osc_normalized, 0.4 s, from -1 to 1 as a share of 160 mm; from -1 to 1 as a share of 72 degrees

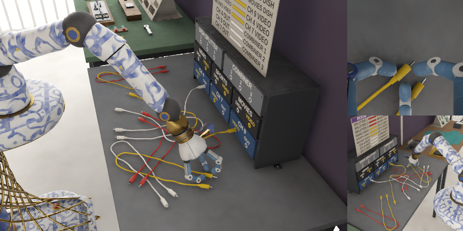R 636 -388 833, 42 -34 -84, -22 -94 28, 28, tips 0 -22 132, 19 11 133, -19 11 132. Base. Camera 318 -1066 1628, 23 76 -60, 96 -29 -1

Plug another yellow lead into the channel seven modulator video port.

[0.009, 0.000, -0.037, 0.000, 0.000, 0.000, 0.61, 0.000, 0.010, 0.004, -0.008, -0.002, 0.001, 0.009, -0.001, 0.001, 0.000, 0.000, 0.000]
